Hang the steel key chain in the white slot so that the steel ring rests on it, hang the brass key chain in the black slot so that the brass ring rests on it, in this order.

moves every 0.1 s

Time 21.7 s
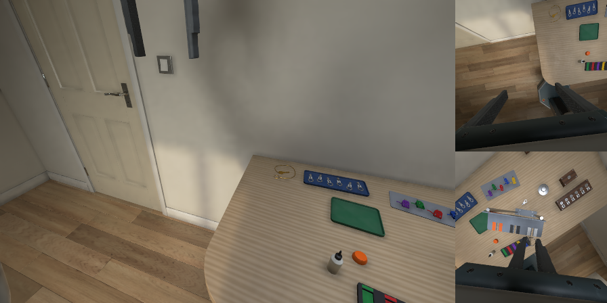C530 R668541297500600500543500410024e648500218 L468508368500600500593500463128e412475313

R513505505500500500500
R515506506
R516506507
R514506506
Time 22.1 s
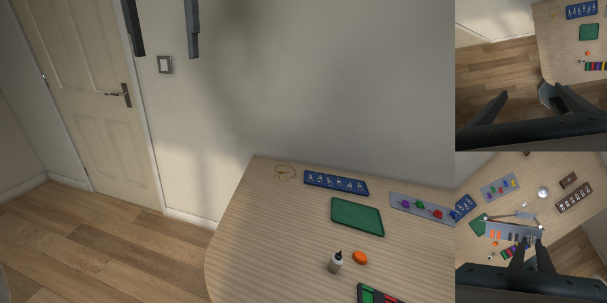C530 R673543299500600500543500410024e649501221 L468508368500600500593500463128e412475313

R511506504
R506505502500500500500
hold
R500501500
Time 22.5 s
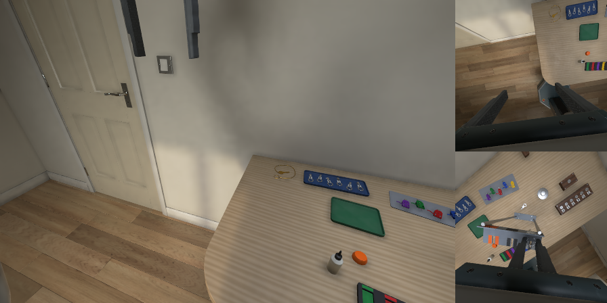C530 R675545300500600500543500410024e649502223 L468508368500600500593500463128e412475313

hold
hold
hold
hold
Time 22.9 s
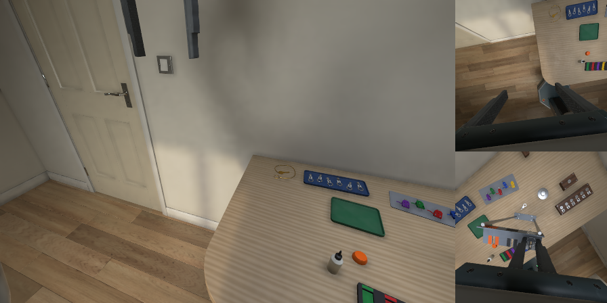C530 R675545300500600500543500410024e649503223 L468508368500600500593500463128e412475313

hold
hold
hold
hold
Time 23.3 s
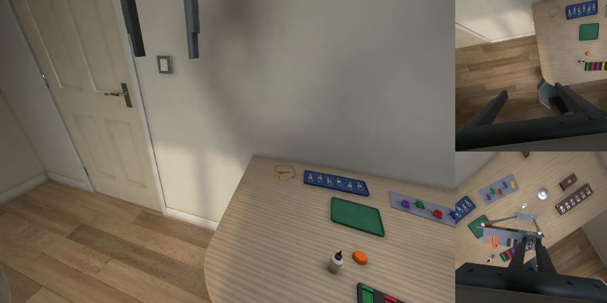C530 R675545300500600500543500410024e649503223 L468508368500600500593500463128e412475313

hold
hold
hold
hold
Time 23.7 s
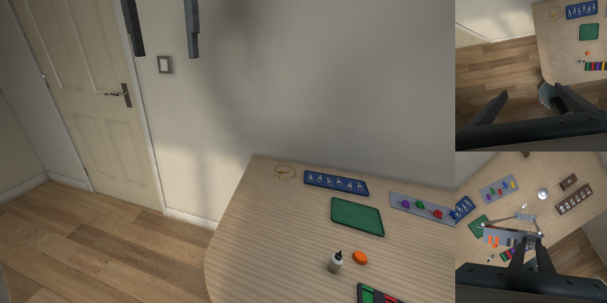C530 R675545300500600500543500410024e649503223 L468508368500600500593500463128e412475313

hold
hold
hold
hold
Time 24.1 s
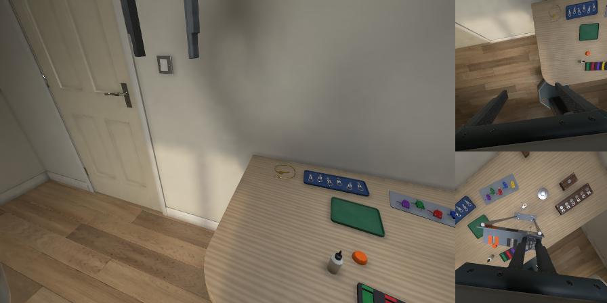C530 R675545300500600500543500410024e649503223 L468508368500600500593500463128e412475313

hold
hold
hold
hold
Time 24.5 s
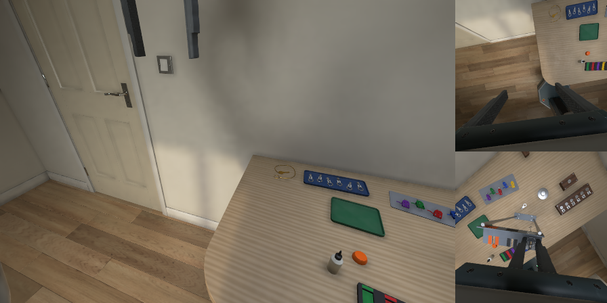C530 R675545300500600500543500410024e649503223 L468508368500600500593500463128e412475313

hold
hold
hold
hold
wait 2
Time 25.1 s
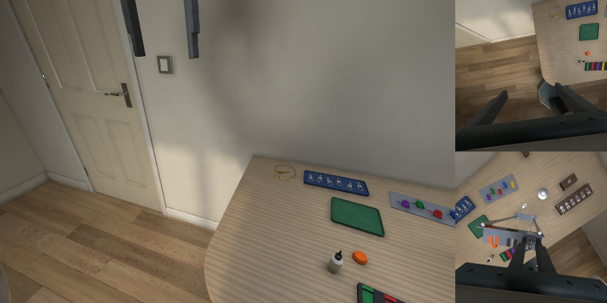C530 R675545300500600500543500410024e649503223 L468508368500600500593500463128e412475313

R499499499500500500513
hold
hold
hold
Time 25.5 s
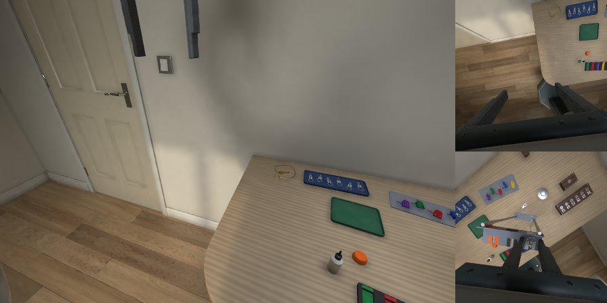C530 R675545300500600500543500410037e649503223 L468508368500600500593500463128e412475313

R499498499
R499496499
R498492499
R496482498
R492470496e489485506
